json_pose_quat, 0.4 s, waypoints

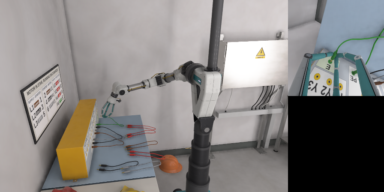R 666 -507 913, 47 1 -88, -1 100 1, 6, tips 0 -17 199, 4 3 198, -4 4 199. Base. Camera 477 1030 1675, -10 -93 -36, -99 11 -3
{"arm": {"position": [0.666, -0.507, 0.913], "rotation": [0.242, -0.006, 0.970, 0.006], "gripper": 0.006, "thumb": [0.000, -0.017, 0.199], "index": [0.004, 0.003, 0.198], "middle": [-0.004, 0.004, 0.199]}, "base": [0.000, 0.000, 0.000]}

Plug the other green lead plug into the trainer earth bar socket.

{"arm": {"position": [0.667, -0.507, 0.908], "rotation": [0.243, -0.006, 0.970, 0.004], "gripper": 0.007, "thumb": [0.000, -0.005, 0.195], "index": [-0.010, -0.006, 0.192], "middle": [0.012, -0.006, 0.191]}}
